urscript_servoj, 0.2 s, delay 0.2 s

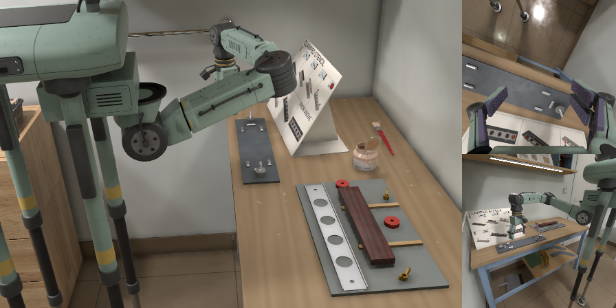R joints -4 105 -86 105 106 -90 93, 480 415 129, 0 1 -100, -29 96 1, 107. Torso joints 607. Base. Camera 307 -1112 809, 10 87 -49, 99 -14 -4
servoj([-0.0770, 1.8388, -1.4926, 1.8257, 1.8434, -1.5680, 1.6244])
rq_move(27)
set_torso([0.607])
set_base([0.000, 0.000, 0.0000])

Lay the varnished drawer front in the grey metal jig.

servoj([0.2107, 1.7978, -1.4360, 1.9933, 1.8316, -1.5972, 1.3111])
rq_move(41)
set_base([0.000, 0.000, -0.0001])
